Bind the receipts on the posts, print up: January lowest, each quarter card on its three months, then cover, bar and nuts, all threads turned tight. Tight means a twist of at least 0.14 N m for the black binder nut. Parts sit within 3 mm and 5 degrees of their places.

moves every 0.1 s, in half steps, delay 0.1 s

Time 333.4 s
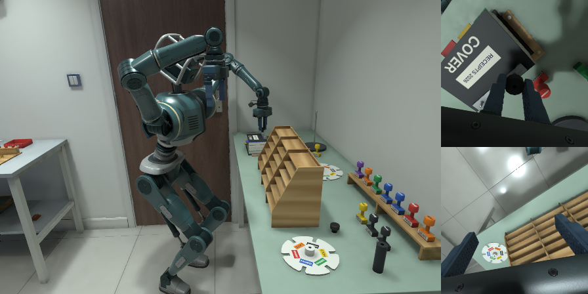C520 R497546501499600500533500594110e426518497 L558619659500600500582500557024e509521698

hold
hold
L500500500
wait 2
L500502500
L500506500
L502508499
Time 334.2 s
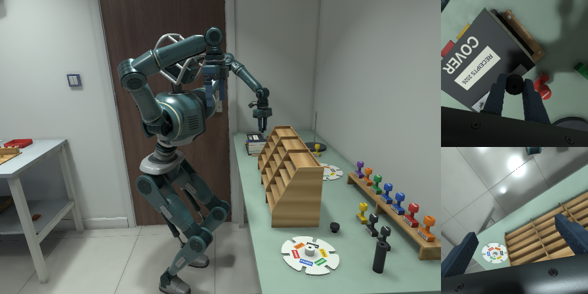C520 R497546501499600500533500594110e426518497 L558620659500600500582500557024e510521697

L502506499500506500500
L500502500500544500500
L500502500500586500500
L500502500502606499500
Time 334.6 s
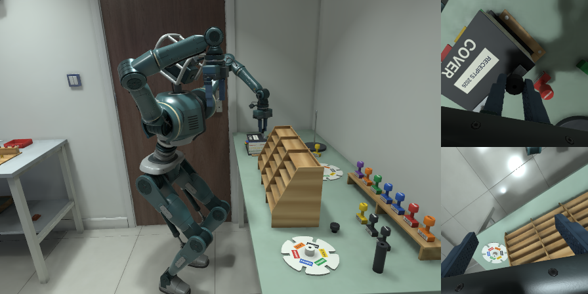C520 R497546501499600500533500594110e426518497 L558621659500600500589500546024e510523698

L500502500502610499500
L502502499500610500500
L502502499500610500500
L502502499499610498500
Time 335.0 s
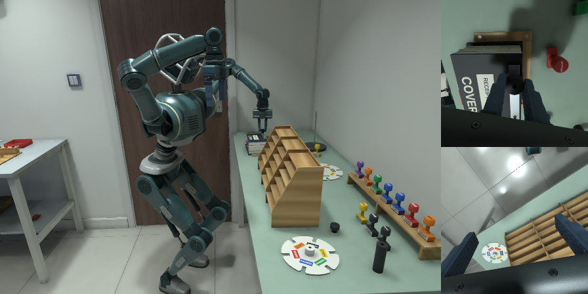C520 R496546501499600500533500594110e426518497 L558621659499600500591501459024e511532707

L502502499499610498500e501538529
L502502499500610500500
L502502499500610500500
L502502499499610498500
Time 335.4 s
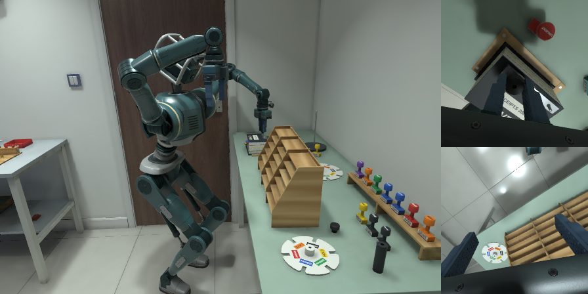C520 R496546501499600500533500594110e426518497 L557621659499600500542501409024e512537711

L502502499499610498500
L502502499501610497500
L502502499501610497500
L502502499500610500500
